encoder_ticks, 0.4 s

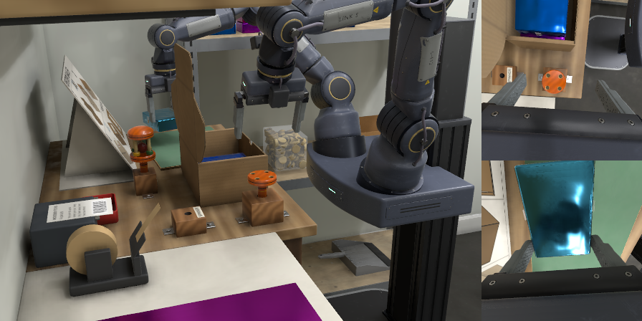R joints 3 36 11 69 -27 79 87, 559 -238 98, -1 0 -100, -97 -26 1, 91. L joints 5 11 -5 83 1 85 -100, 435 287 190, 0 -34 -94, -100 0 0, 110. Torso joints 463. Base. Camera 747 1219 479, -25 -91 -34, -96 27 -3
2079,2463,2169,2837,1743,2944,3042,91,2102,2177,1986,2997,2061,3018,905,110,463,0,0,2048

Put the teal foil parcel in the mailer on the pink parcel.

2023,2396,2216,2906,1742,3012,2941,70,2103,2178,1986,2997,2061,3018,905,110,463,0,0,2048
